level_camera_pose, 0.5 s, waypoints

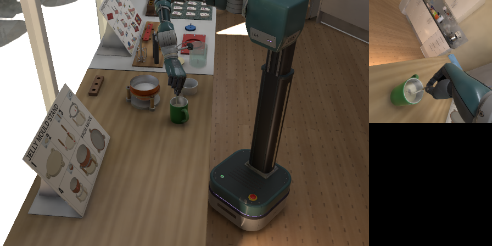R -17 1018 1465, -11 97 -23, 46 -16 -87, 0, tips 15 41 124, 16 53 126, 6 45 62, -10 43 56, -22 42 51. Base. Camera 1168, 1 63 78, 100 -2 0
R496754616489597477546484413000t500500500i500500500m500500500r500500500l500500500 B500500500

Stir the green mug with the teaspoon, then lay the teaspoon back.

R498754619489597476546484413000t504521491i505477489
